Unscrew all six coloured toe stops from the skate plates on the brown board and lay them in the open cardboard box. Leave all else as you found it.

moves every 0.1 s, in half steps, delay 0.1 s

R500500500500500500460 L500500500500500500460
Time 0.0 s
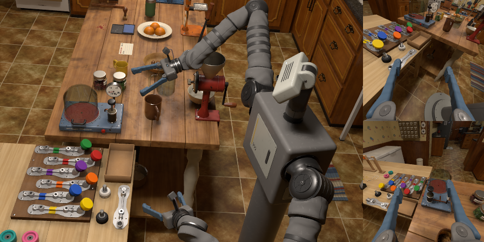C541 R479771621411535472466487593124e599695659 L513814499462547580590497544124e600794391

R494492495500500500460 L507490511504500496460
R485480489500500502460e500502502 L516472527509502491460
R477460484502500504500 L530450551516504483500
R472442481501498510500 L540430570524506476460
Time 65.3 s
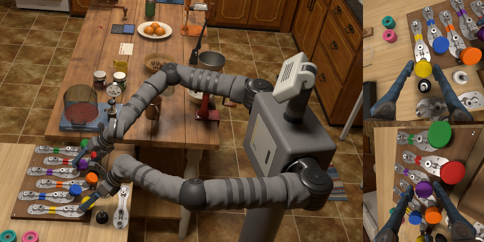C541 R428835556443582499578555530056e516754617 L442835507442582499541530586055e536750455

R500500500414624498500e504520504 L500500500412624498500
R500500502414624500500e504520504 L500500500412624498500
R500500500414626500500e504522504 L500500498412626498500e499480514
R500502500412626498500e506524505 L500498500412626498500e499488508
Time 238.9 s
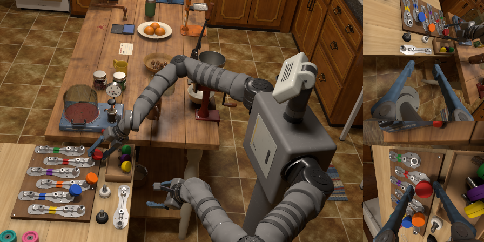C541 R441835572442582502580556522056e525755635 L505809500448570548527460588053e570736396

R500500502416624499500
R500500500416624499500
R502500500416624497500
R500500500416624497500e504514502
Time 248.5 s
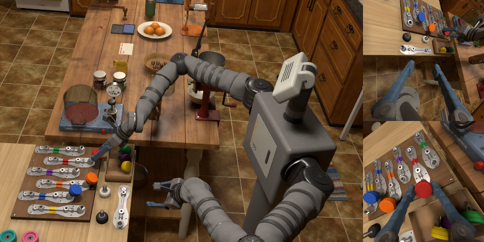C541 R441835572438579501517512598046e525752635 L505809500448570548527460588053e570736396

R500492498584380503500
R500492498582380501500e500458498
R500492498582380501500e497454494
R502492498582380501500e495452490
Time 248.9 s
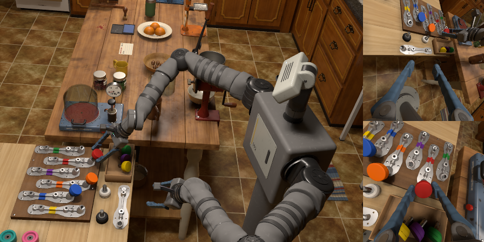C541 R442835572439579496450466580046e525747636 L505809500448570548527460588053e570736396

R502492498578386501500
R502492498556418501500
R502492498530454501500
hold
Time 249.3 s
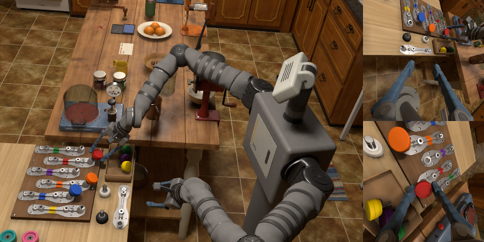C541 R442835572442581494420444521046e524740633 L505809500448570548527460588053e570736396

hold
hold
hold
R502492498496502500510
R502492498490512499500
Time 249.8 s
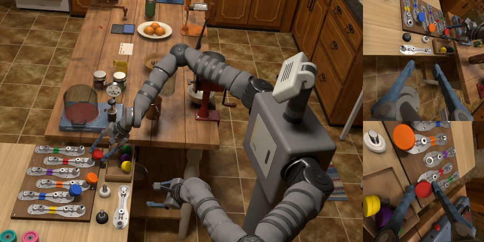C541 R442835572442581493419444516046e524740633 L505809500448570548527460588053e570736396

R500492498468546499500
R500494498444582499500
R502500502426608495500
R502508504420620495500
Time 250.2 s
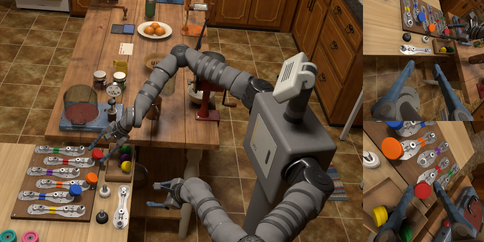C541 R441833572440580494429451550056e525741634 L505809500448570548527460588053e570736396

R500506504416622497500
R500504502416624497500
R500504502414624496500e500528502
R500502502414624496500e500524500
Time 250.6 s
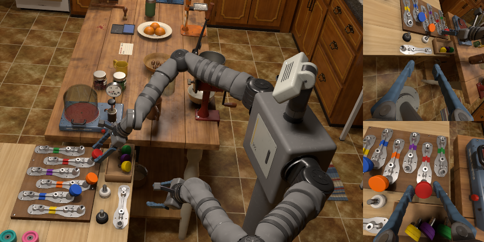C541 R441834572440580498484490598056e525748635 L505809500448570548527460588053e570736396

R500502500414622498500e500522500
R500502502414622498500
R500502502414622498500
R500502502414622498500
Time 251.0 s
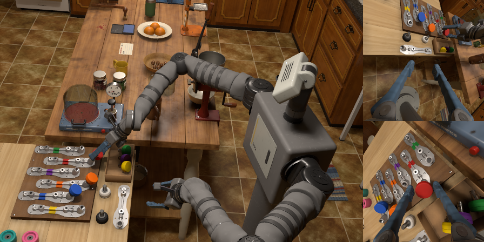C541 R441835572441581501552538577056e525752635 L505809500448570548527460588053e570736396

R500502500414622498500
R500500500416624499500
R500500500416624499500e500518498
R500502500416624499500e500514498
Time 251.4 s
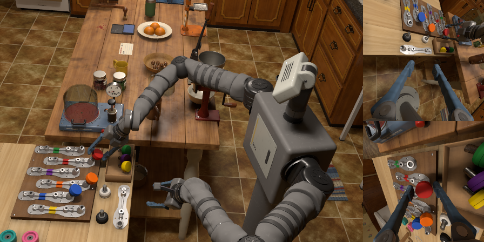C541 R441835572443582502582557500056e526757636 L505809500448570548527460588053e570736396

R500500500416624499500
R500502500416624497500
R500500498416624497500
R502502498416622497500
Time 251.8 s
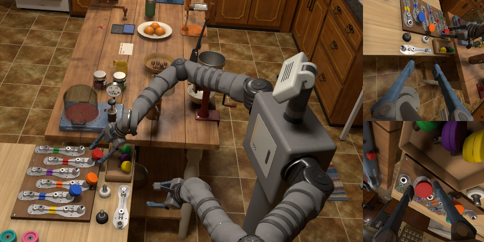C541 R441835572445584502553536423056e526759636 L505809500448570548527460588053e570736396

R502500498416622497500e507514507
R502500500418616495500e509512509
R500498500442582497500
R500500500468544499500
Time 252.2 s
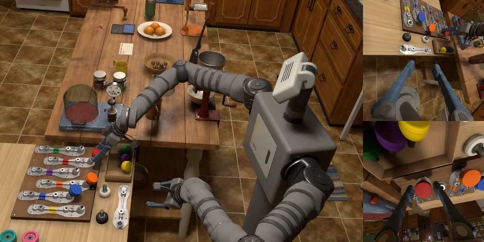C541 R442835572448585499488491401056e527762636 L505809500448570548527460588053e570736396

hold
hold
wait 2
R500500500502498498481
R500500500504496498500
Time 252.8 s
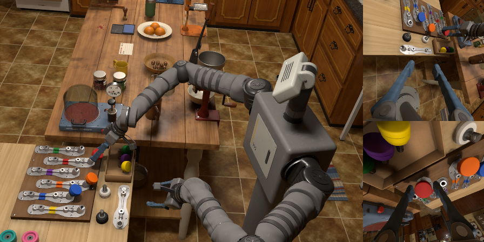C541 R442835572447585497476482405056e528763637 L505809500448570548527460588053e570736396

R500500500510486499500
R500500500520472500500
R500500500540442502500
R500500500560412501500
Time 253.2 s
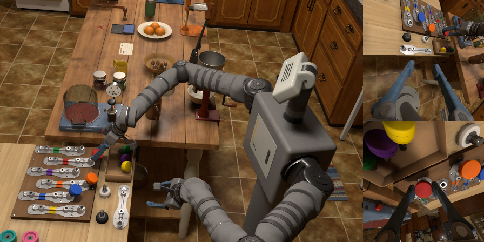C541 R442835572448586498483488402046e527763637 L505809500448570548527460588053e570736396

R500500500574392501500
R500500502582384501500e489480489
R500500502582380501500e491478491
R498500502584380501500e493478493
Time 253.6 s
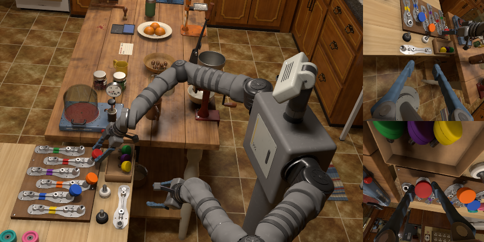C541 R442835572447585503537526411046e526761635 L505809500448570548527460588053e570736396

R498498502584380501500
R498498502584380501500
R498498502584380501500
R498496502584380501500
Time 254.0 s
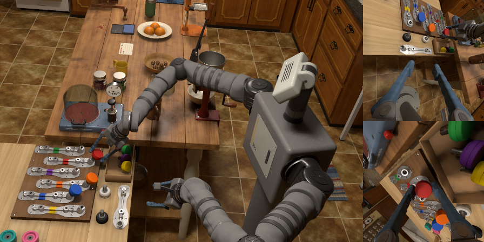C541 R442835572444583506579556476046e525758634 L505809500448570548527460588053e570736396

R498496502584380501500e501476506
R498494502584380501500
R498494502584380501500
R498494502584380501500
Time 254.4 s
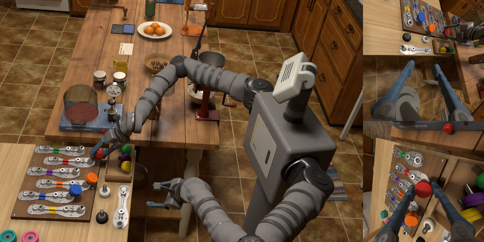C541 R442835572440580504567547558046e525754635 L505809500448570548527460588053e570736396

R498494500584380501500
R498492500584380501500e502466504
R498492500584380501500e500460502
R500492498584380501500e500458498
